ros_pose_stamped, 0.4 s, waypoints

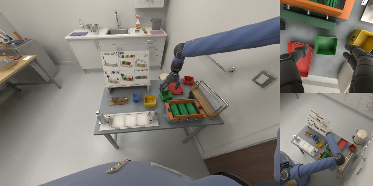R 749 -198 137, 1 0 -100, -33 94 0, 113, tips 0 -68 177, 15 67 178, -15 67 178. Base. Head 6 48. Camera 136 2 744, 67 7 -74, 10 -99 0
pose: {position: {x: 0.7492, y: -0.1977, z: 0.1365}, orientation: {x: -0.170, y: 0.985, z: -0.001, w: 0.003}}
gripper: {position: 0.1131}
thumb: {thumb_x: 0.0000, thumb_y: -0.0684, thumb_z: 0.1770}
index: {index_x: 0.0152, index_y: 0.0671, index_z: 0.1781}
middle: {middle_x: -0.0152, middle_y: 0.0672, middle_z: 0.1781}
base: {forward: 0.0000, left: 0.0000, turn_left: 0.000}
head: {pan: 0.100, tilt: 0.830}

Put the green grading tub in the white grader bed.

pose: {position: {x: 0.7486, y: -0.1975, z: 0.0515}, orientation: {x: -0.170, y: 0.985, z: -0.001, w: 0.002}}
gripper: {position: 0.1132}
thumb: {thumb_x: 0.0000, thumb_y: -0.0687, thumb_z: 0.1770}
index: {index_x: 0.0152, index_y: 0.0671, index_z: 0.1780}
middle: {middle_x: -0.0152, middle_y: 0.0671, middle_z: 0.1780}
head: {pan: 0.099, tilt: 0.829}
